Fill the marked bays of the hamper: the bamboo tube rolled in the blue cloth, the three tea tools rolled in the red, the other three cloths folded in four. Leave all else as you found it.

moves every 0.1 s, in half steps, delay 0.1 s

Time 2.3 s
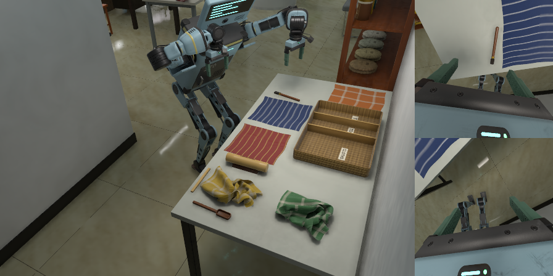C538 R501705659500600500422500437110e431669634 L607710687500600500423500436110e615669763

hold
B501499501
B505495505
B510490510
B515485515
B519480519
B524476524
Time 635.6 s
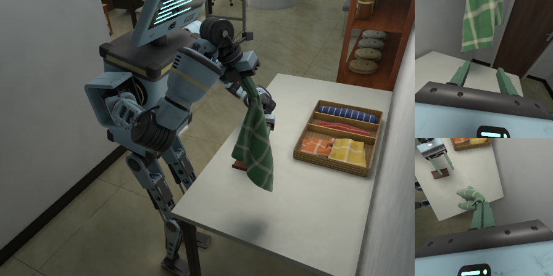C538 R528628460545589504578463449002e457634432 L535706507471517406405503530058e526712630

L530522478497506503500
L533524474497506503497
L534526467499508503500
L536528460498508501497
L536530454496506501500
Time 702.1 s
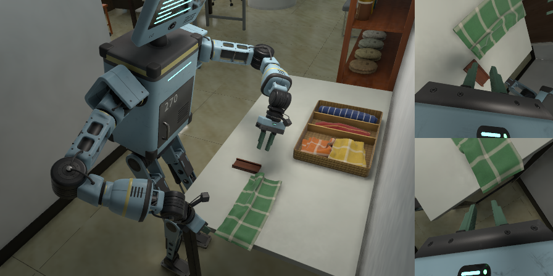C538 R482744435536587533563503422033e392665423 L544726522467585459409460489028e554667621

R498502479529518504500 L511464534488516481500
R500504478529518504500 L512466536488516481500e497474546
R504506477531520503504 L513468538488518481500
R505508479532520505500 L509472539490518480503
R508512482532518505500 L506474538490516480500
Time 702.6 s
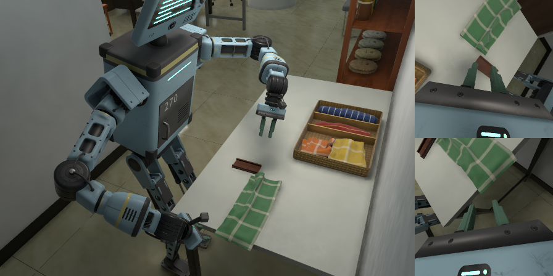C538 R483745429541577550548529417037e394669423 L547717532476586454403477507029e552662634

R510514481531518503500 L507476536488516481500
R512516482531518503500 L507480536488516481500
R514518486529518504500 L507484534488516481500
R515518488529518504503 L506484532488516481503
R515518490530520505500e530528505 L503488531489516483500
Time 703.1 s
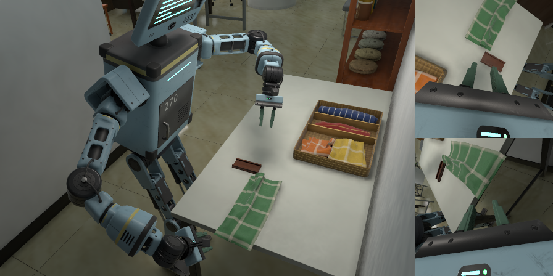C538 R486749425548562562532554422041e401677424 L549711541485584448403497523034e548660647

R516518492530520505500 L503490529488516481500
R519518493529518504500 L504490526488518481500
R518520495531518503500e526548518 L502492523489516483500
R518516497531520503500e523550521 L501496513494510490500
R515518501532520505504e522548524 L500500504
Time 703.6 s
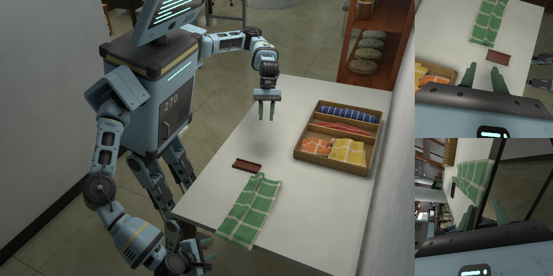C538 R490755424557545568516575436040e409688428 L549709547489581442408514536034e544659656

R517512500529518504500e522542524
R516518502529518504500e522544524
R517514504531518503500e520540524 L500500500
R515512505532518505500e518538525
R514508503530518505500e516534526
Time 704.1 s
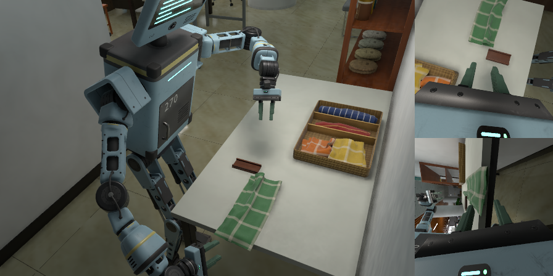C538 R494758424568528568504591459044e415699434 L550709547489581442408514536034e544659656

R515510505529520504503e513532527
R513508506531520503500e510530526
R511510506532518505500e506530526
R511506506531518503500e501530525
R511506506529518504500e497526525
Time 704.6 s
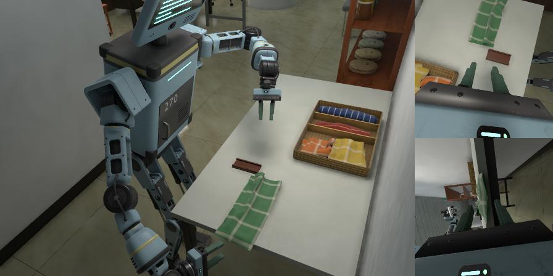C538 R498760426578512561495599486047e417707441 L550709547489581442408514536034e544659656

R511504506519512504500e499518520
R511504506507504502503e504512511
Re504506505
R503502501
hold
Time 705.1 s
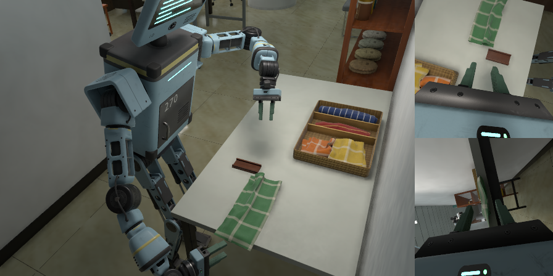C538 R500761427581508557493600495050e417710444 L550709547489581442408514536034e544659656

hold
hold
hold
R521500520
R538502537e502520523
R537502535e506522526
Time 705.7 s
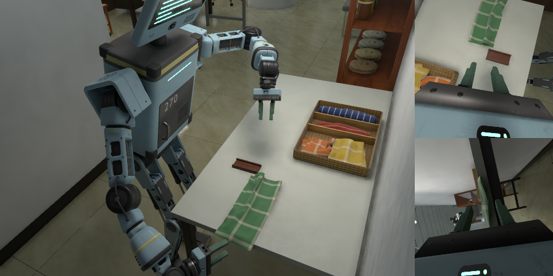C538 R504761431581508558493600495050e418712446 L550709547489581442408514536034e544659656

R525500520
R521498515
R518498514500500500486
R513498510
R504498505500500500479
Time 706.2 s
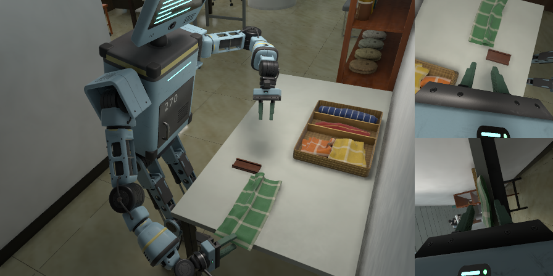C538 R509761435581509557493600495036e419714448 L550709547489581442408514536034e544659656

R500498500
R499498498
R499498498500500500476
hold
hold
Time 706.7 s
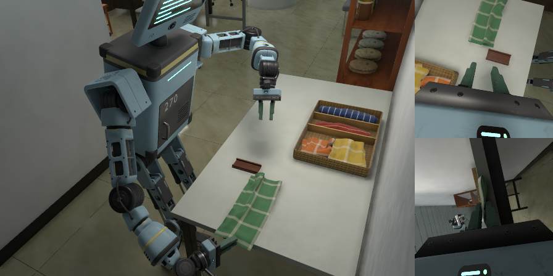C538 R509760435581509557493600495002e418714448 L550709547489581442408514536034e544659656

R500500500
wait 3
R500484500
R500468500
R498458501494500502500
R499458503489500504500
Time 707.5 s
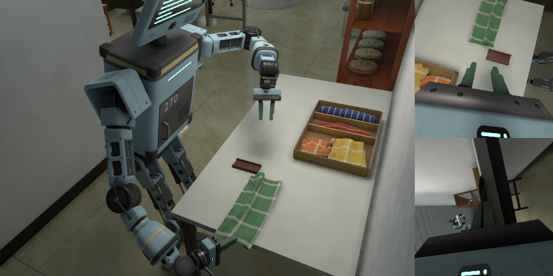C538 R509756435582509557493600494002e413713447 L550709547489581442408514536034e544659656

R501456504483500507500
R502454506482500509500
R503450507480500510500
R502448510480500510500
R502446510480500510500
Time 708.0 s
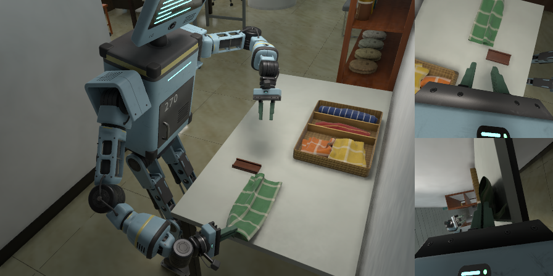C538 R510743436580525554485596478002e401705440 L550709547489581442408514536034e544659656

R504440509478500509500
R504436509478500509500e476436460
R504434511480500510500
R505430513480500510500
R504430516478500511500
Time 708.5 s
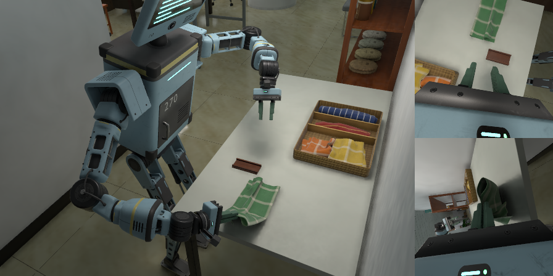C538 R511727439578542548477589460002e395689430 L550709547489581442408514536034e544659656

R505426518478500511500
R507424517480498510500
R507422519480498510500
R507424519480500510500
R507424519478500511500
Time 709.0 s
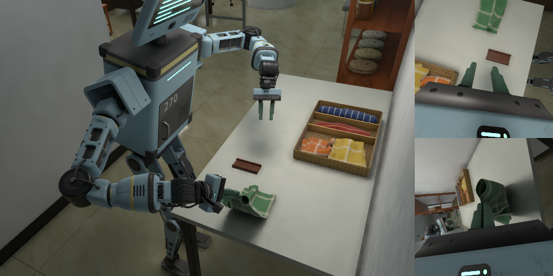C538 R513706444573557538470577443002e396674424 L550709547489581442408514536034e544659656

R508424521478500511500
R506426521480500510500
R506428521480500510500
R508430521478498511500
R508434521478498509500
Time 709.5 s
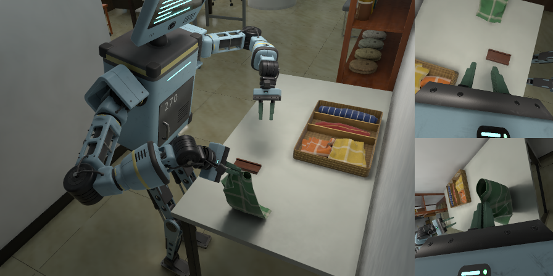C538 R515687449567570525463561430002e407670421 L550709547489581442408514536034e544659656

R506438521479500508500
R505440519478500511500
R505446518478500511500
R507448517478500511500
R505452518478500511500
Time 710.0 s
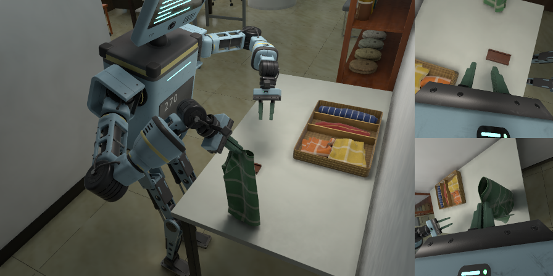C538 R516671454561579510459542419002e425665420 L550709547489581442408514536034e544659656

R504454516478500511500
R503458514478500511500
R505460513480498510500
R505462513487498505500
R502466512493500503500e523462504
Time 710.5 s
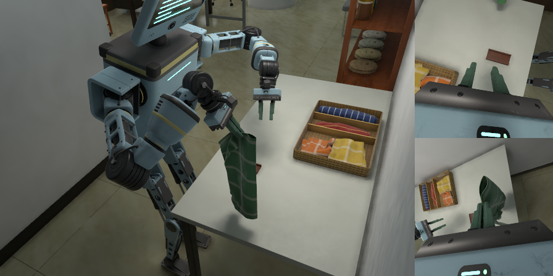C538 R518659458553585496456523413002e440656423 L550709547489581442408514536034e544659656

R501480508e506470500
R501492502
hold
hold
hold
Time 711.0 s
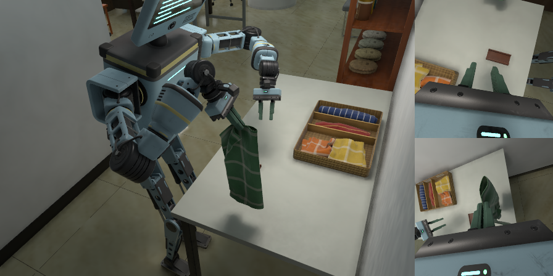C538 R518655459553585494456521413002e441653423 L550709547489581442408514536034e544659656

hold
hold
hold
hold
hold
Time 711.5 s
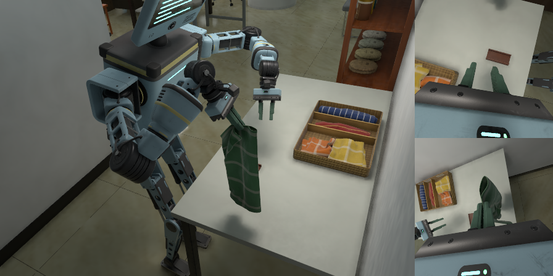C538 R518655459553585494456521413002e441653423 L550709547489581442408514536034e544659656

hold
hold
hold
hold
hold
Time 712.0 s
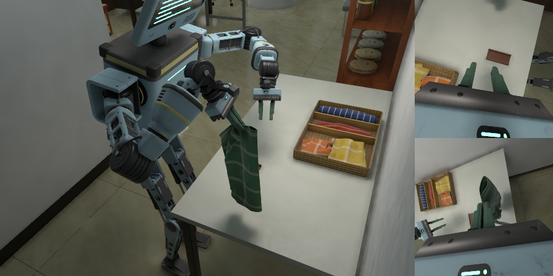C538 R518655459553585494456521413002e441653423 L550709547489581442408514536034e544659656

hold
hold
hold
hold
hold
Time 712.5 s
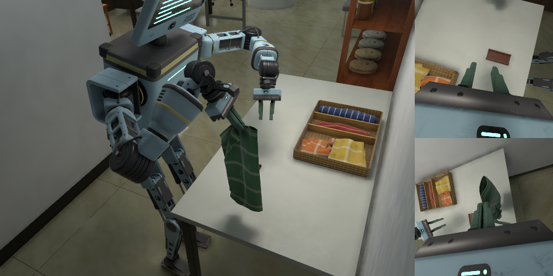C538 R518655459553585494456521413002e441653423 L550709547489581442408514536034e544659656

hold
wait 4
B500501500
B500503500
B501506500
B501509500
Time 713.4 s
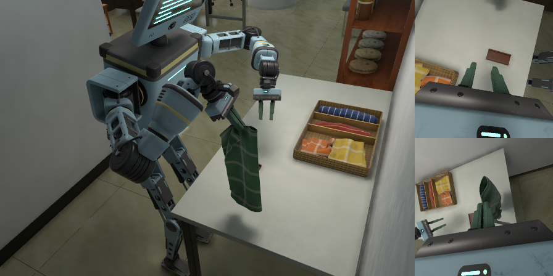C538 R519655459553585494456521413002e441653424 L550709548489581442408514536034e544659657

R501500502 B501512500
B501515500
B501518500
B502520500
B502523500
